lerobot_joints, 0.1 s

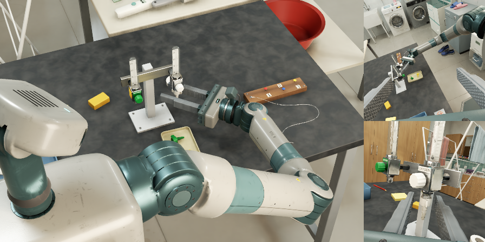R joints -6 53 2 85 -29 46 -101, 600 -474 136, 76 65 0, 65 -76 0, 42. L joints 83 33 -33 106 -54 87 -24, 468 60 584, -21 -83 -52, -95 31 -11, 128. Torso joints 749. Camera -565 27 1329, 63 -29 -72, -43 -90 -1
{"right_j1.pos": -6.4, "right_j2.pos": 52.6, "right_j3.pos": 2.4, "right_j4.pos": 84.6, "right_j5.pos": -29.5, "right_j6.pos": 46.5, "right_j7.pos": -100.6, "right_grip.pos": 33, "left_j1.pos": 83.0, "left_j2.pos": 33.5, "left_j3.pos": -32.7, "left_j4.pos": 106.4, "left_j5.pos": -53.9, "left_j6.pos": 87.3, "left_j7.pos": -24.1, "left_grip.pos": 100, "t1.pos": 749.4}

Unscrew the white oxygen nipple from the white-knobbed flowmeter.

{"right_j1.pos": 10.7, "right_j2.pos": 53.8, "right_j3.pos": -8.1, "right_j4.pos": 65.6, "right_j5.pos": -31.6, "right_j6.pos": 75.1, "right_j7.pos": -100.6, "right_grip.pos": 33, "left_j1.pos": 83.0, "left_j2.pos": 33.5, "left_j3.pos": -32.6, "left_j4.pos": 106.3, "left_j5.pos": -53.8, "left_j6.pos": 87.3, "left_j7.pos": -24.1, "left_grip.pos": 100, "t1.pos": 748.7}
